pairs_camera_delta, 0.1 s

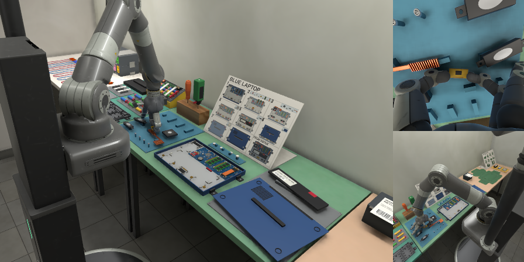R -210 -16 1563, -5 88 48, -36 -46 81, 34, tips 0 -30 158, 30 123 159, 0 27 160, -30 125 157. Base. Camera 737, 5 -88 -47

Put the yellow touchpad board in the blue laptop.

position x=+1 y=-2 z=-4 rotation rx=-0.2 ry=+0.0 rz=+0.0 grip=-15 thumb thumb_x=+0 thumb_y=+6 thumb_z=-2 index index_x=+0 index_y=+2 index_z=-2 middle middle_x=+0 middle_y=-13 middle_z=-6 ring ring_x=+0 ring_y=+1 ring_z=+0 | base forward=+0 left=+0 turn_left=+0.0
